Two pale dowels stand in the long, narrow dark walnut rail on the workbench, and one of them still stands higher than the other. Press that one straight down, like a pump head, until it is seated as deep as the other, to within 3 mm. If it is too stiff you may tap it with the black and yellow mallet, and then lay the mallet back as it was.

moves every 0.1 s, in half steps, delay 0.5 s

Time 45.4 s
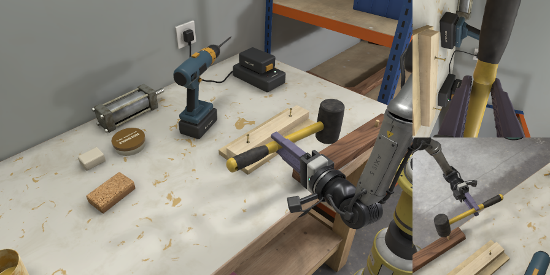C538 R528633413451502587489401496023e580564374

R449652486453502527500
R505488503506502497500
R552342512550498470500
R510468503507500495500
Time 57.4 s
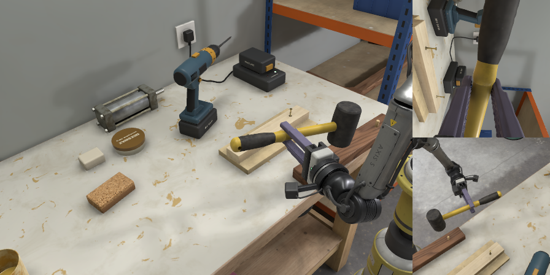C538 R533626414464500593501400501025e583561376

R436420442467492578500
R444424447461492584500
R457438454460490586500
R469460465459490585500
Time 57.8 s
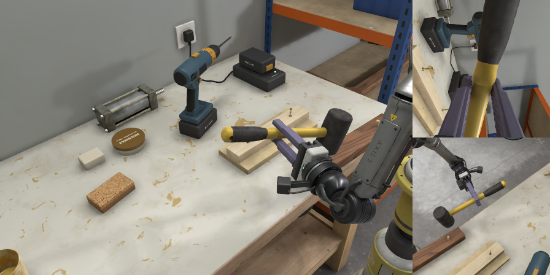C538 R523617407461500592528405512025e584559376

R476482473457490584500
R477506479454492584500
R477530483452492585500
R467556489445492584500
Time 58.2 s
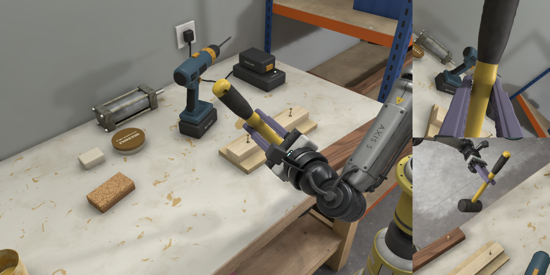C538 R511601395455501589577449539025e585558375

R457578495440494577500
R446596496437498570500
R434606492435500565500
R432610483437502557500
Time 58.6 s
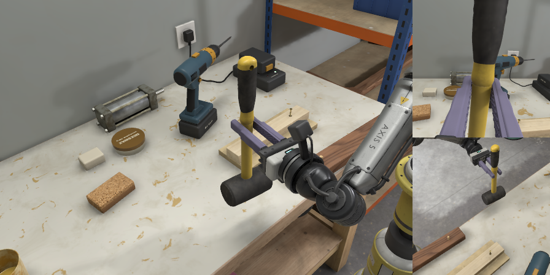C538 R506601390450500586586512550023e585559374

R431610476442502548500
R434612471449504540500
R438612468451506532500
R448604479448506515500
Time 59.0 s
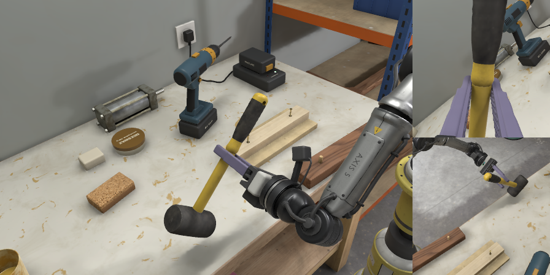C538 R493623388444510582553581526023e575571370

R460588490447506496500
R470558504444504477500
R477532513439500465500
R484528516439498458500
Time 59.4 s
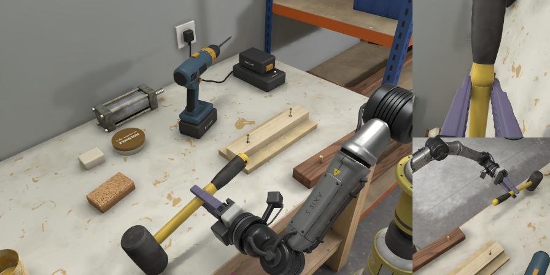C538 R481645383442522579528596494023e566584367

R486526513441498457500
R489528512441498457500
R490528510442500460500
R492524507449500463500
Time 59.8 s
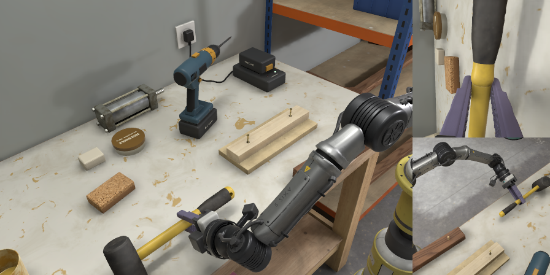C538 R472661383450557566535582456023e559590369

R495516502457500470500
R497508501468500478500
R497502501480500487500
R498498499489500494500
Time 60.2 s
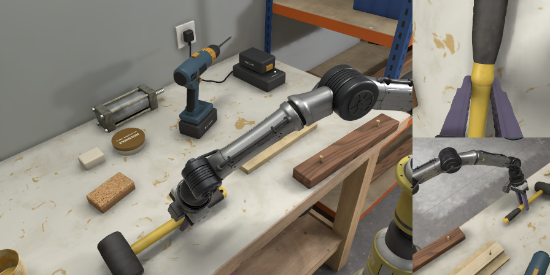C538 R470668386475592529558538428023e553585385

hold
hold
R500502500499500502527
hold
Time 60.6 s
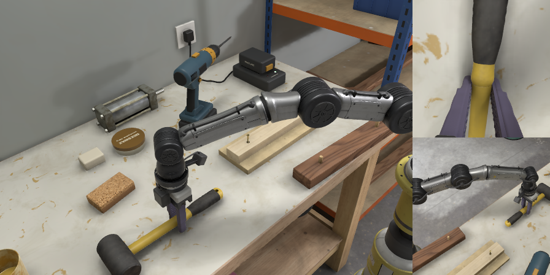C538 R469671387497600500564501423023e542598397

hold
hold
R500498500
R500480500
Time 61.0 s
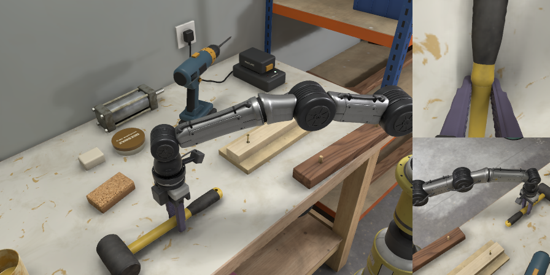C538 R468671386498600498563500423031e541598397

R502456501
R512430502
R529412505
R551416507
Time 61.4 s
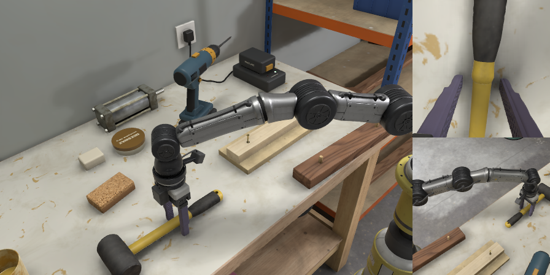C538 R469671387498600498563500423050e542598397

R568430509
R564446507
R553460508
R538472505
